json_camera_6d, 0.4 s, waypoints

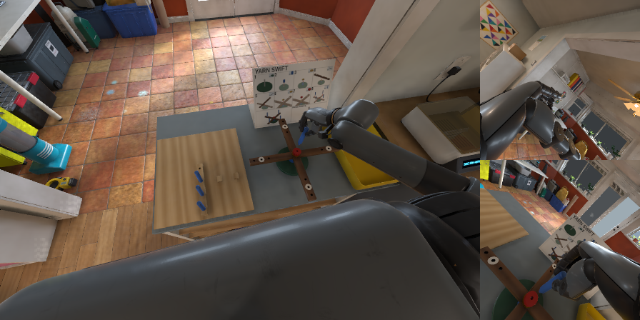R 255 -113 672, -2 43 90, -38 -84 39, 8, tips 17 35 123, 25 58 124, 6 60 124, -14 43 57. L -537 -178 101, -10 -88 47, 97 3 25, 96, tips 17 13 122, 29 -106 123, 6 -107 125, -18 -107 121. Base. Head -13 62. Camera 777, 0 -48 -88
{"right": {"position": [0.255, -0.113, 0.672], "rotation": [-0.923, 0.341, -0.178, -0.384, -0.837, 0.390], "gripper": 0.008, "thumb": [0.017, 0.035, 0.123], "index": [0.025, 0.058, 0.124], "middle": [0.006, 0.060, 0.124], "ring": [-0.014, 0.043, 0.057]}, "left": {"position": [-0.537, -0.178, 0.101], "rotation": [0.235, -0.476, -0.848, 0.967, 0.026, 0.254], "gripper": 0.096, "thumb": [0.017, 0.013, 0.122], "index": [0.029, -0.106, 0.123], "middle": [0.006, -0.107, 0.125], "ring": [-0.018, -0.107, 0.121]}, "base": [0.000, 0.000, 0.000], "head": [-0.234, 1.075]}

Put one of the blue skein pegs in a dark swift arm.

{"right": {"position": [0.408, -0.120, 0.704], "rotation": [-0.999, -0.037, 0.036, 0.049, -0.906, 0.421], "gripper": 0.000, "thumb": [0.020, 0.060, 0.112], "index": [0.024, 0.044, 0.118], "middle": [0.006, 0.046, 0.117], "ring": [-0.013, 0.043, 0.057]}, "left": {"position": [-0.537, -0.178, 0.101], "rotation": [0.235, -0.476, -0.847, 0.967, 0.026, 0.254], "gripper": 0.096, "thumb": [0.017, 0.013, 0.122], "index": [0.029, -0.106, 0.124], "middle": [0.006, -0.107, 0.125], "ring": [-0.018, -0.107, 0.121]}, "base": [0.000, 0.000, 0.000], "head": [-0.234, 1.074]}
